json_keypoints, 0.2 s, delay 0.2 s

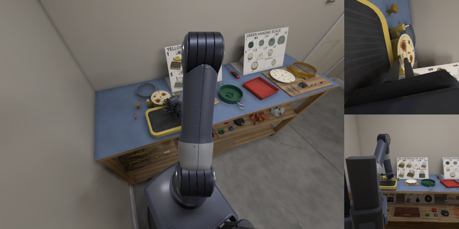R 507 -140 70, 88 5 -46, 46 3 89, 16. Base. Camera 6 115 675, 53 -31 -79, -51 -86 0
{"arm": {"points": [400.9, -145.9, 126.0, 498.7, -140.8, 54.4, 515.3, -139.6, 86.1]}, "base": [0.0, 0.0, 0.000]}

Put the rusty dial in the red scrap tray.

{"arm": {"points": [403.6, -146.0, 124.4, 501.5, -140.9, 52.9, 518.1, -139.8, 84.6]}}
